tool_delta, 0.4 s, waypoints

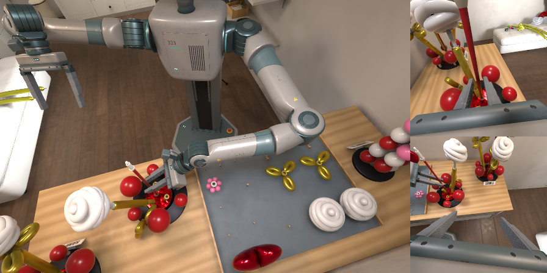R -532 486 447, 1 87 -50, -100 0 -2, 128. L -255 696 218, -79 58 -21, -26 -1 97, 30. Base. Camera 882, -5 85 52, 100 6 0

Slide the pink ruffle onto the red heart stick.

L489499466500495500540 B500500500
